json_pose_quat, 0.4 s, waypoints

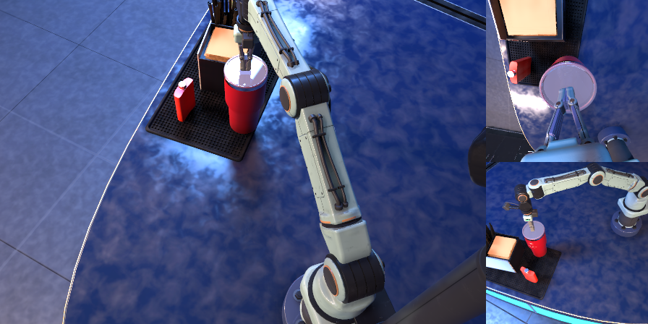R 14 -525 1282, 1 -1 -100, -97 26 -1, 0. Camera 245 156 2028, -17 -50 -85, -96 29 2
{"arm": {"position": [0.014, -0.525, 1.282], "rotation": [0.001, -0.609, 0.793, -0.005], "gripper": 0.000}}

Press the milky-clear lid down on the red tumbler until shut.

{"arm": {"position": [0.014, -0.525, 1.270], "rotation": [0.000, -0.609, 0.793, 0.000]}}
